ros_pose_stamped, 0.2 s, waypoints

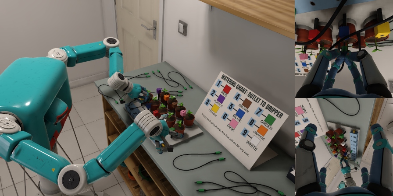R 604 -139 248, 25 60 -76, -96 24 -12, 126, tips 0 -73 123, 72 0 123, 0 72 123, -72 0 123. L 508 267 123, 69 29 -67, -71 46 -53, 1, tips 0 5 120, 5 0 119, 0 -9 121, -9 0 121. Base. Camera 604 -938 1003, -6 81 -59, 100 8 0
right_pose: {position: {x: 0.6043, y: -0.1389, z: 0.2480}, orientation: {x: -0.593, y: 0.727, z: 0.165, w: 0.305}}
right_gripper: {position: 0.1261}
right_thumb: {thumb_x: 0.0000, thumb_y: -0.0726, thumb_z: 0.1232}
right_index: {index_x: 0.0725, index_y: 0.0000, index_z: 0.1232}
right_middle: {middle_x: 0.0000, middle_y: 0.0724, middle_z: 0.1233}
right_ring: {ring_x: -0.0724, ring_y: 0.0000, ring_z: 0.1233}
left_pose: {position: {x: 0.5080, y: 0.2667, z: 0.1228}, orientation: {x: -0.511, y: 0.756, z: -0.082, w: 0.400}}
left_gripper: {position: 0.0006}
left_thumb: {thumb_x: 0.0000, thumb_y: 0.0054, thumb_z: 0.1195}
left_index: {index_x: 0.0050, index_y: 0.0000, index_z: 0.1186}
left_middle: {middle_x: 0.0000, middle_y: -0.0086, middle_z: 0.1214}
left_ring: {ring_x: -0.0095, ring_y: 0.0000, ring_z: 0.1212}
base: {forward: 0.0000, left: 0.0000, turn_left: 0.000}

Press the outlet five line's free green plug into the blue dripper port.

right_pose: {position: {x: 0.6034, y: -0.1386, z: 0.2482}, orientation: {x: -0.591, y: 0.728, z: 0.166, w: 0.306}}
right_thumb: {thumb_x: 0.0000, thumb_y: -0.0725, thumb_z: 0.1232}
right_index: {index_x: 0.0723, index_y: 0.0000, index_z: 0.1233}
right_middle: {middle_x: 0.0000, middle_y: 0.0723, middle_z: 0.1233}
right_ring: {ring_x: -0.0723, ring_y: 0.0000, ring_z: 0.1233}
left_pose: {position: {x: 0.5065, y: 0.2653, z: 0.1220}, orientation: {x: -0.507, y: 0.752, z: -0.083, w: 0.413}}
left_gripper: {position: 0.0000}
left_thumb: {thumb_x: 0.0000, thumb_y: -0.0084, thumb_z: 0.1096}
left_index: {index_x: -0.0160, index_y: 0.0000, index_z: 0.1026}
left_middle: {middle_x: 0.0000, middle_y: 0.0172, middle_z: 0.1013}
left_ring: {ring_x: 0.0165, ring_y: 0.0000, ring_z: 0.1011}
base: {forward: -0.0002, left: 0.0001, turn_left: -0.001}
